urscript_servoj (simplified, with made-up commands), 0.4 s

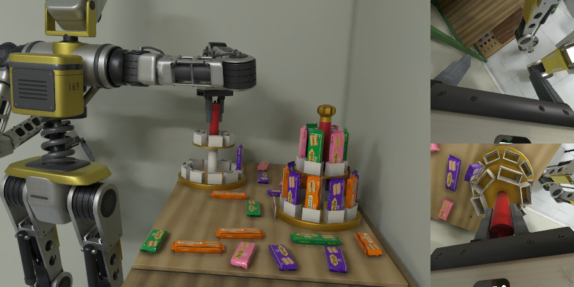R joints 87 99 -75 133 -82 99 161, 269 -372 1070, 0 0 -100, -81 59 0, 29. L joints -25 7 1 134 48 -105 71, 211 113 862, -5 -62 -78, -82 47 -32, 110. Torso joints 473. Base. Camera -1111 -849 1292, 93 32 -20, 33 -94 4
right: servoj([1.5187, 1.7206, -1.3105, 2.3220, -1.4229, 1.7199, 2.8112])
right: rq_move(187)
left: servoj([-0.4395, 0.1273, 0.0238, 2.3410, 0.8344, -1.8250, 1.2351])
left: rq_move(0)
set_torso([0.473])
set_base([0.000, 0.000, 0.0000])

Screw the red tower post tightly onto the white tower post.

right: servoj([1.5152, 1.7270, -1.3146, 2.3260, -1.4275, 1.7134, 2.8269])
right: rq_move(158)
set_base([0.000, 0.000, -0.0002])
